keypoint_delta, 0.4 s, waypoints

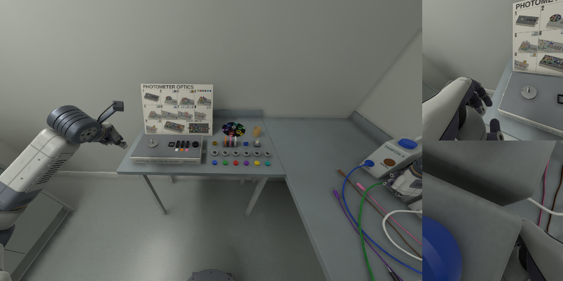R 773 540 322, 26 72 65, -11 69 -72, 0, tips 15 39 105, 18 62 108, 7 45 63, -10 43 56, -22 42 51. L -342 386 399, 22 96 20, 67 0 -74, 13, tips 17 -27 106, 17 -67 108, 7 -44 74, -10 -40 66, -21 -39 59. Base. Head 0 43. Camera 581, 0 68 73, 100 0 0

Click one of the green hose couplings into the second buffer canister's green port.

R508501497499496504499496504t507524480i508469477m500500500r500500500l501498501 L502499500501500500500500499t500500501i500499500m500500500r500500500l501500499 B500500500
